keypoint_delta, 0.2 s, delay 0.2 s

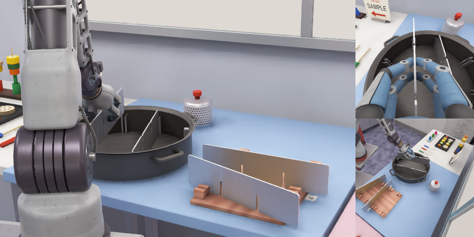R -210 526 1537, 15 65 75, 98 -2 -17, 0, tips 18 -6 146, 18 7 146, -18 6 146, -18 -7 145. Base. Camera 656, -1 34 94, 100 3 0

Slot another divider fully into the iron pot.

R500549500500500501500500501t500523485i500465477m500467478r500531479 B500500500
